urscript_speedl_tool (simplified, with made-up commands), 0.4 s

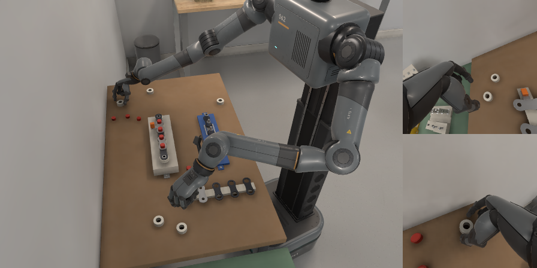R -417 988 1287, -24 87 -42, -78 9 62, 29, tips 17 15 123, 26 77 125, 6 43 75, -13 40 66. L -64 857 594, 0 100 0, 82 0 58, 30, tips 17 -14 124, 26 -78 125, 6 -44 75, -13 -40 67. Base. Camera 1012, -1 69 72, 100 2 0

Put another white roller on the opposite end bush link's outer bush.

right: speedl(in_tool([-0.010, 0.003, 0.016, 0.00, 0.00, 0.00]), a=5)
right: rq_move(214)
right: set_thumb([-0.001, 0.017, 0.001])
right: set_index([-0.002, -0.018, 0.000])
right: set_middle([0.000, 0.002, 0.001])
right: set_ring([0.000, 0.000, 0.002])
left: speedl(in_tool([0.000, 0.000, 0.000, 0.00, 0.00, 0.00]), a=5)
left: rq_move(175)
left: set_thumb([0.000, 0.000, 0.000])
left: set_index([0.000, 0.000, 0.000])
left: set_middle([0.000, 0.000, 0.000])
left: set_ring([0.000, 0.000, 0.000])
set_base([0.000, 0.000, 0.000])
